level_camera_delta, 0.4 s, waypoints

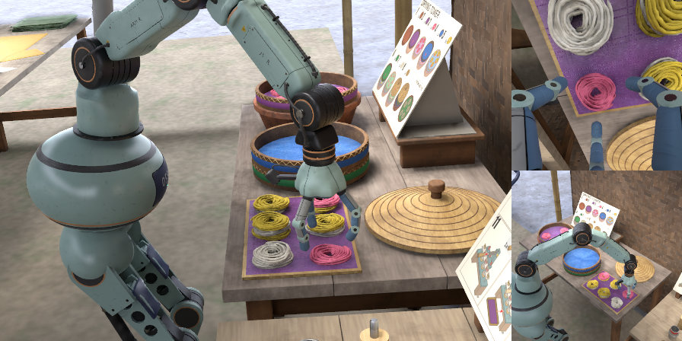R 77 631 1186, -1 100 0, 68 1 73, 88, tips 0 -52 146, 45 26 146, -45 26 146. Base. Camera 690, -3 38 92, 100 8 0

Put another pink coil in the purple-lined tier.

R511502500499500499501t500500500i500500500m500500500 B500500500
